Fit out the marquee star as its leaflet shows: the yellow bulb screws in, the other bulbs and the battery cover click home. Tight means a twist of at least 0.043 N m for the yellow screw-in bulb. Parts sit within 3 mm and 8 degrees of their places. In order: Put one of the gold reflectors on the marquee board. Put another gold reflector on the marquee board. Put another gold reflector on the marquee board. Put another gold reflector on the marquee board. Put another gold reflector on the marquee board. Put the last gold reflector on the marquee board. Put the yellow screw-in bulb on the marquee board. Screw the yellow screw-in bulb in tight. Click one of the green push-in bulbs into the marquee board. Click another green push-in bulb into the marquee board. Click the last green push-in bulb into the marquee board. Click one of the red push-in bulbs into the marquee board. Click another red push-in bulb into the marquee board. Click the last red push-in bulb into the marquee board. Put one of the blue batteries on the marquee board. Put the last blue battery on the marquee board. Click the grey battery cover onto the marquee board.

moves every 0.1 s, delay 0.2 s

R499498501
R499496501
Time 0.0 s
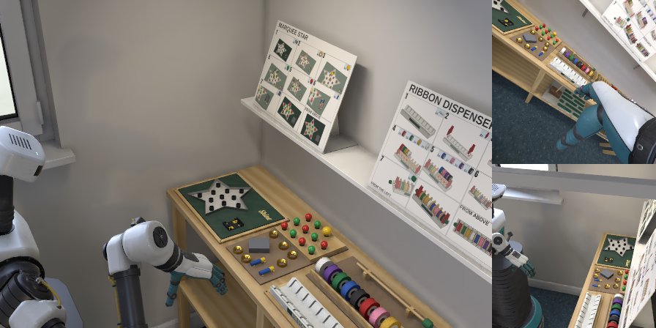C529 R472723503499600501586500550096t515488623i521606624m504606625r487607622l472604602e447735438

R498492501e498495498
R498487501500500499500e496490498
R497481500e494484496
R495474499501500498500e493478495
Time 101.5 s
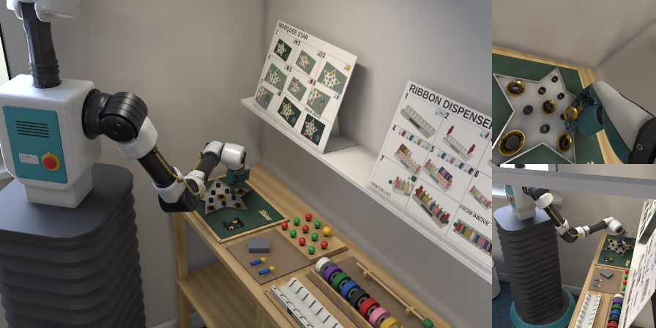C529 R489773699500600500508500600016t515526624i516569625m506545562r490542556l478541551e452719605

R479502525501487500500
R488504515501492500500
R494503505500496500500
R498500501
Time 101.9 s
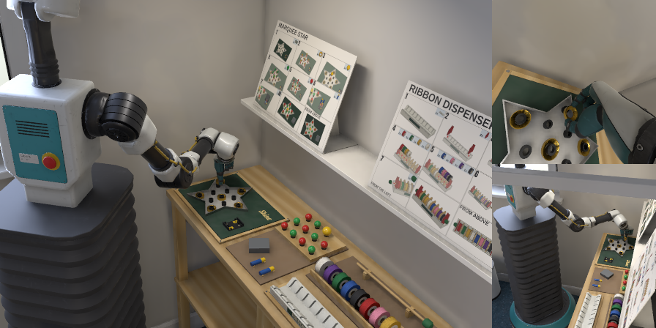C529 R477774715500600500482500598016t515526624i516569625m506545562r490542556l478541551e448711622

hold
hold
R499501499
R499505499
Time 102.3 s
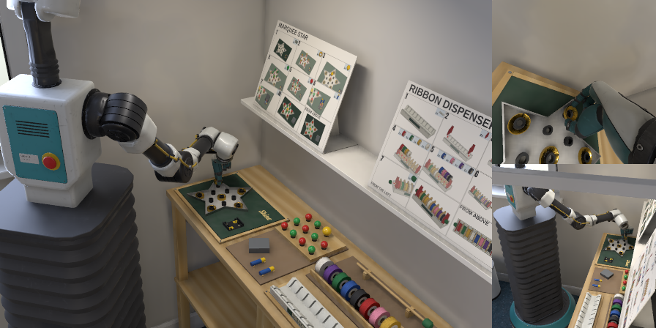C529 R476775717500600500479500598016t515526624i516569625m506545562r490542556l478541551e447709625

R499507499t501507499r499501499
R499507500
R499507499
R499506499t501506499i500495499
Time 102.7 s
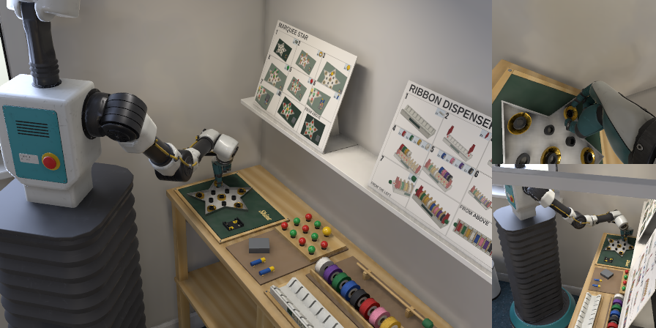C529 R476778717500600500479500598016t515526624i516569625m506545562r490543556l478541551e447709625

Rt500502500i500498500
Rt500499500i500501500
Rt499498500i500503500
Rt500498500
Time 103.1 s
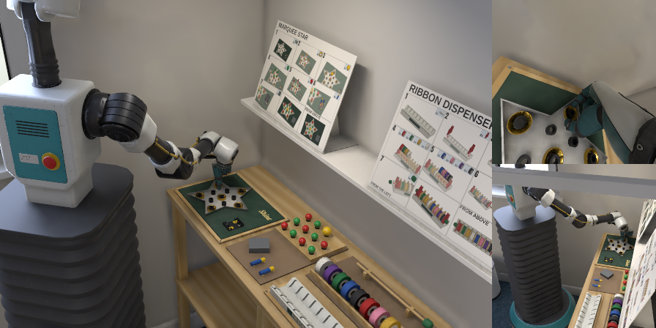C529 R476780717500600500479500598017t515525624i515569625m506545562r490543556l478541551e448708627

hold
hold
hold
R499488499
R499477499
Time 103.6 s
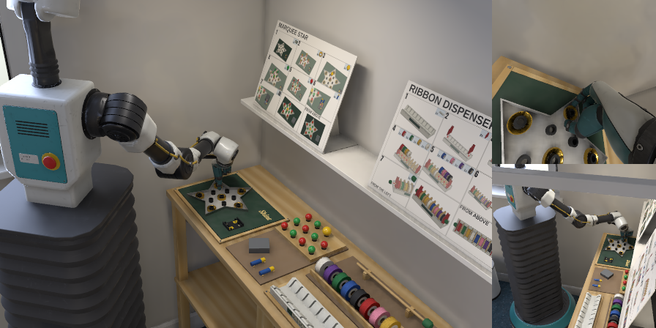C529 R476780717500600500479500598019t515524624i515571625m506545562r490543556l478541551e448708627

R499469499t500498500m500499504r500498504l500499503
R499471498m500499506r500499503
R499480499t500498500m500500506r500498507l501498506
Ri500501500m500500506r500500504
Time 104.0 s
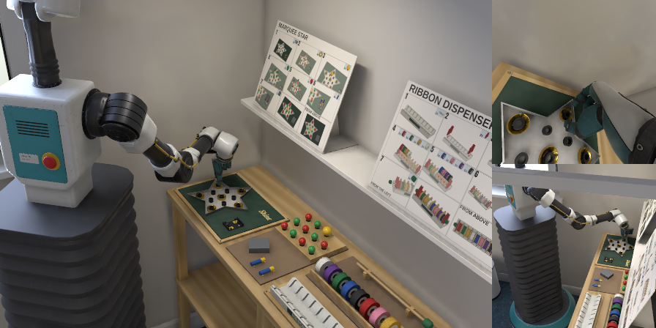C529 R476773717500600500479500598020t515523624i515572625m506544563r490542556l478541552e447710624

Rt500499500m500500506r500500503l500500503
Rr500500502l500500502
Rr500500502
Rt500499501i500502501m500500502
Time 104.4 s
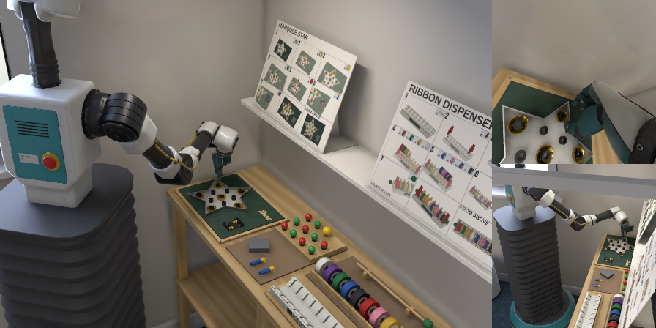C529 R476769717500600500479500598022t515521624i515572625m506544571r490541563l478539557e448710623

Rt500492502i501510502m499501510l501500501
Rt500480501i502517502m498514535r500500501
Rt500472499i506526500m499542548
Rt500475497i504522498m500557539r500499501
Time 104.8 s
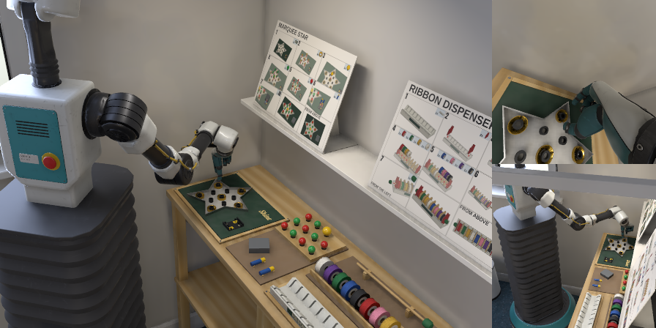C529 R476769717500600500479500598030t515517626i516579627m506544580r490541564l478539559e448710623

Ri506515497m502548516r500499501
Rm502526501
Rm501510499
hold
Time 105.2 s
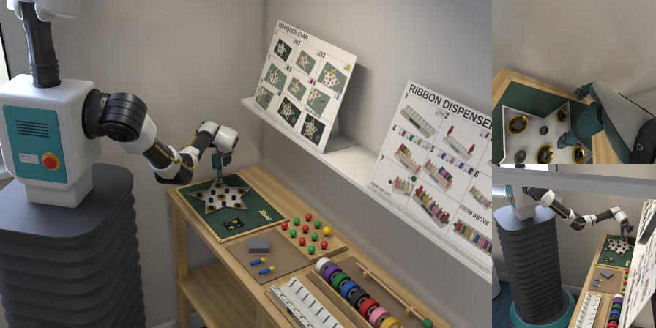C529 R476769717500600500479500598096t515489623i522605625m506600626r490540566l479539559e448710623

R499498499t500506501i500497501m500496500
R507498492500501500500t500516501i500488501m500488500
R519498483500502500500m500488500
R532498472500509500500t500512500i500488500m500488500
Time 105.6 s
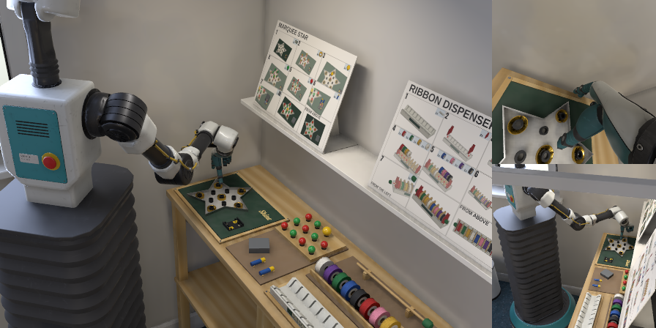C529 R476769717500600500479500598096t515492624i523604625m507603625r490540566l479539559e448710623

R541497465501516500500t500512500i500489500m500488500
R548497458501523500500t500514500i500488500m500488500
R552497455500526500500t500508500i500489500m500488500
R554497453500527500500t500504500i500490500m500494500
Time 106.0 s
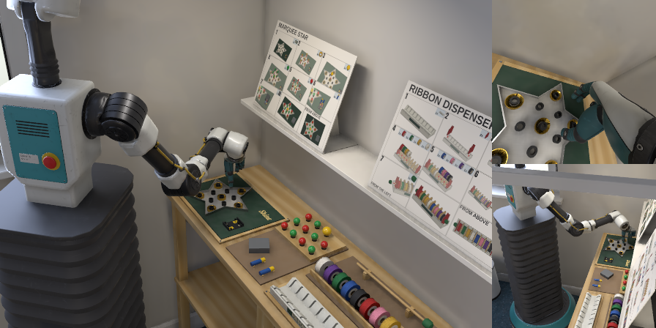C529 R490768706500600500494500600063t515510624i523587626m506587625r490540566l479539559e454714614

R555497453500527499500t500502500i500495500m500495500
R556497453500527499500i500497500m500496500
R556497452500528500500i500498500m500498500
R556497452500528500500i500499500m500498500
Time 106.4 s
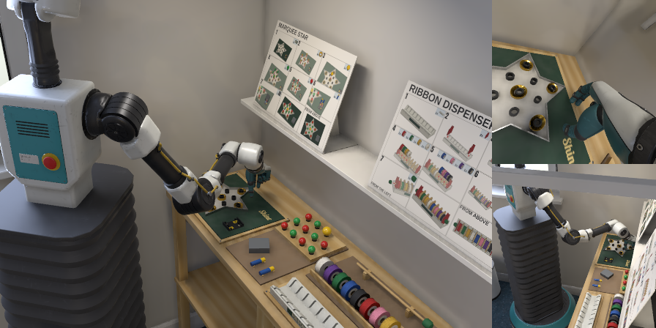C529 R512768687500600500531500595046t515516624i523576626m506578625r490540566l479539559e464717596

R555498453500527500500t500503500i500498500m500498500
R556498453500527500500t500501500i501500500m500499500
R556497453500528500500
R555497454500527499500i500501500m500501500
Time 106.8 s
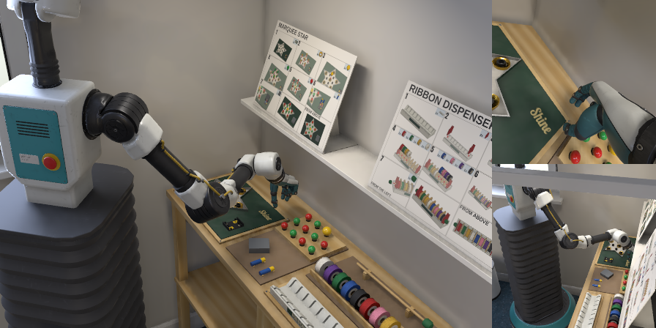C529 R535768668499600501564500577042t515518624i523575626m506575625r490540566l479539559e475713583

R553497455499526499500
R546497460499523499500
R539497467500520500500
R528499476500515500500
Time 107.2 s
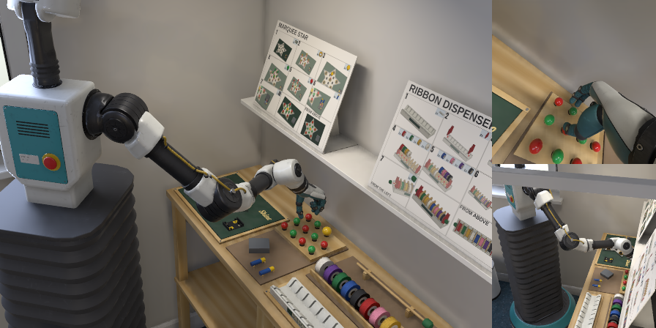C529 R557767650500600500587500549042t515518624i524575626m506575625r490540566l479539559e483707577

R518500485500510499500
R508501491499505499500
R502501497
R499500500
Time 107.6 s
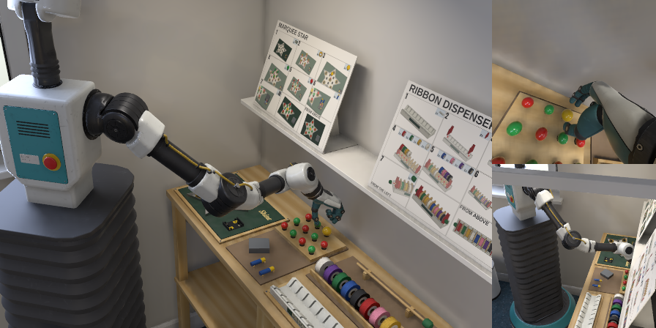C529 R568768641500600501595500532042t515518624i524575626m506575625r490540566l479539559e486703578

R498500500
hold
hold
hold
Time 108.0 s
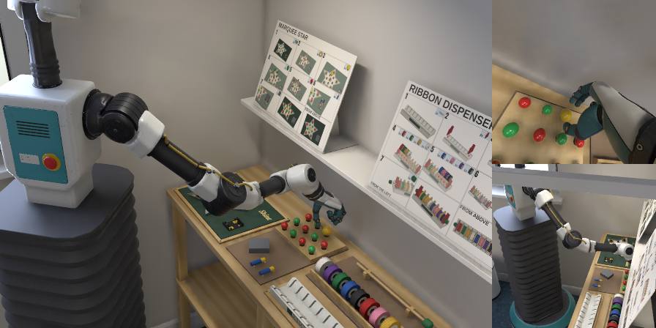C529 R568768641500600500595500531042t515518624i524575626m506575625r490540566l479539559e485704579

hold
hold
hold
R498497500
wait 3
R501501498
R502503497
R501507498
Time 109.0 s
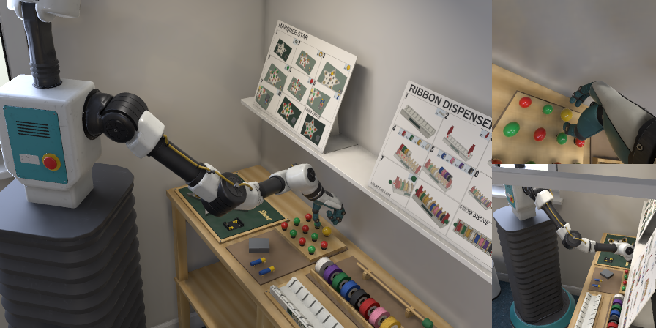C529 R568768641500600500595500531042t515518624i524575626m506575625r490540566l479539559e485704579

R500509499
R499509500
R498508500500500500500
R498507500
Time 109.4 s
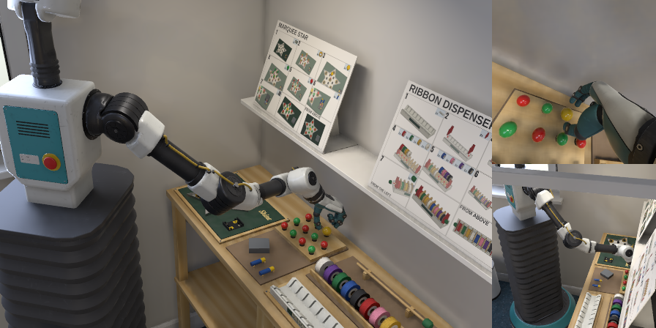C529 R569772640500600500595500531042t515518624i524575626m506575625r490540566l479539559e485704581

R498505500
hold
hold
hold
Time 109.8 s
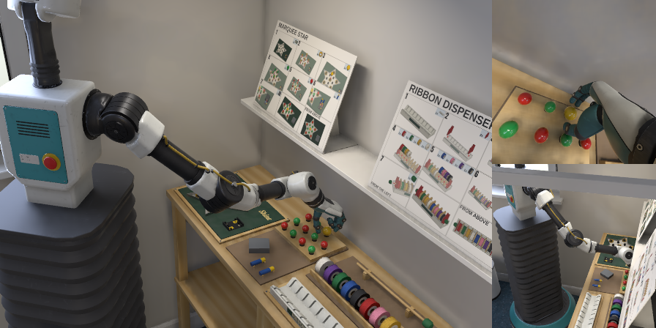C529 R569775641500600500595500531042t515518624i524575626m506575625r490540566l479539559e483705584

Rt500506500i500494500m500494500
Rt500512500i500487500m500488500
Rt500512500i500487500m500488500
Rt500502499i500498499m500499499
Rt501506498i499498498m500498498r500500499l500500499
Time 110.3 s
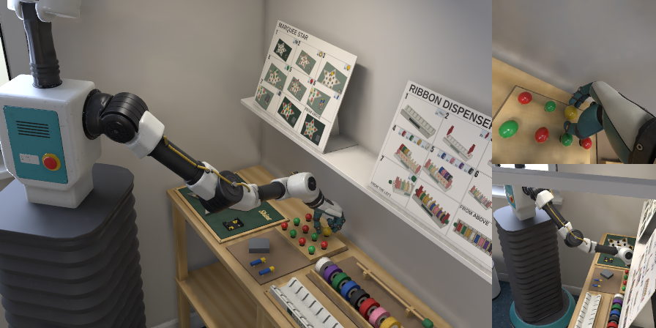C529 R569775640500600500595500531032t515523624i524570626m506570625r490540566l479539559e483705584

Rt501512497i499496498m500496498r500500497l500500497
Rt501514497i499493499m500494499l501500497
Rt501512497m499494498r500500497
Rt501512497i499492498m499492498r500500497l501501498
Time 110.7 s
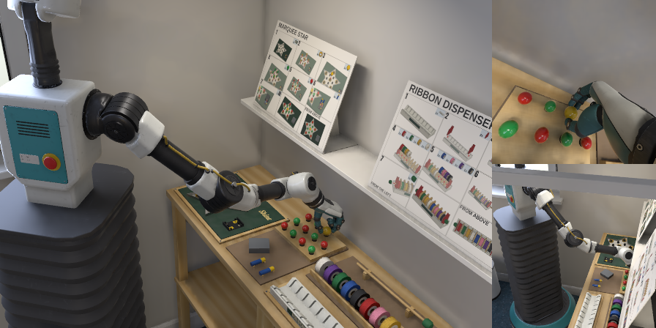C529 R569775640500600500595500531024t515528624i523566625m507567625r490540565l478539558e483705584

Ri499492498l501501498
Rr500500497l500500498
Rr500501497l500500498
R499497499
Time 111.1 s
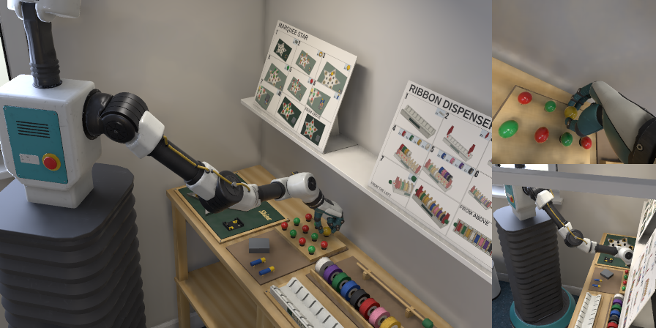C529 R569775640500600500595500531022t515529624i524565625m506565625r490540561l479540555e483705584

R499494499t501513496r500501498l500501498
R499491500
R499488500
R498486500r500501498l500501499
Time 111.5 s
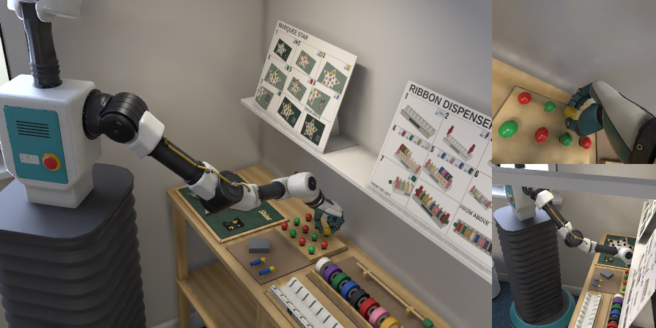C529 R569775640500600500595500531022t515528624i524565625m506565625r490541558l479540553e484705584

R498483499
R495480501500499500500
R491477505500498500500m500493497r500502499
R482481510500493500500
